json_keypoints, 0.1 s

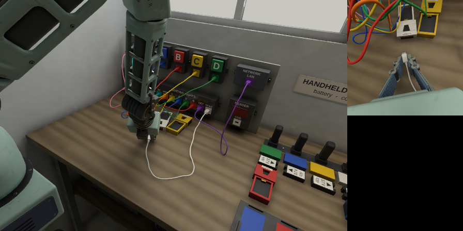R 491 -10 824, 51 27 -82, 46 -89 0, 16. Base. Camera -10 -394 1307, 75 42 -52, 53 -84 8
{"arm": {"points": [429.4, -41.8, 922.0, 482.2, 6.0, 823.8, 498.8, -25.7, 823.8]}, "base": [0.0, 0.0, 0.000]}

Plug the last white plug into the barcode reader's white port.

{"arm": {"points": [430.3, -43.7, 924.2, 486.5, -2.9, 825.8, 495.7, -20.6, 825.8]}}
